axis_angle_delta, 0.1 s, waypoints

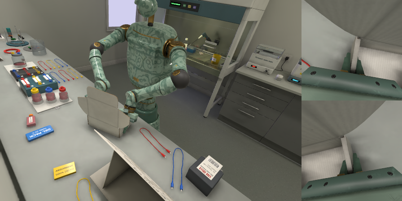R 558 71 26, 42 15 -89, 33 -94 0, 10. L 488 269 24, 43 15 -89, 33 -95 0, 10. Base. Camera 934 787 705, -66 -51 -55, -68 72 13

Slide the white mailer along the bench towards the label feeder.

right position: 2.3 3.1 -0.1; rotation: -0.03 -0.18 0.98 2.8; gripper: 0.8
left position: 0.8 2.9 0.0; rotation: -0.02 0.16 0.99 3.3; gripper: 0.8
base: 0.0 0.0 0.0
